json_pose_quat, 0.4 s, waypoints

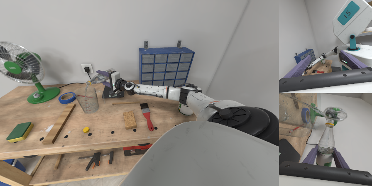R 726 -392 185, 100 9 0, 0 -3 100, 57. L 351 99 515, -38 -92 -7, -92 38 -6, 128. Camera 125 -68 510, 51 -63 -59, -78 -63 0
{"right": {"position": [0.726, -0.392, 0.185], "rotation": [0.471, 0.484, 0.515, 0.528], "gripper": 0.057}, "left": {"position": [0.351, 0.099, 0.515], "rotation": [0.556, 0.389, -0.619, 0.395], "gripper": 0.128}}

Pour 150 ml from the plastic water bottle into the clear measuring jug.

{"right": {"position": [0.726, -0.392, 0.187], "rotation": [0.479, 0.476, 0.521, 0.522], "gripper": 0.053}, "left": {"position": [0.350, 0.099, 0.515]}}
